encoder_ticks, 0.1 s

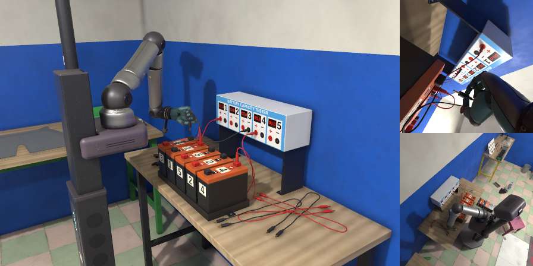R joints -34 57 11 109 102 -100 -97, 408 40 1072, -19 -98 -7, 98 -19 4, 0, tips 17 35 106, 19 54 108, 6 45 63, -10 43 56, -22 42 50. Torso joints 828. Base. Camera -305 -1214 1502, 49 81 -32, 85 -52 -2
1656,2699,2169,3291,3210,909,943,0,17,35,106,19,54,108,6,45,63,-10,43,56,-22,42,50,828,0,0,2048

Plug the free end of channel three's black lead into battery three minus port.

1654,2706,2167,3287,3209,909,951,0,20,57,91,25,30,87,6,45,63,-11,44,55,-22,42,50,828,0,0,2048
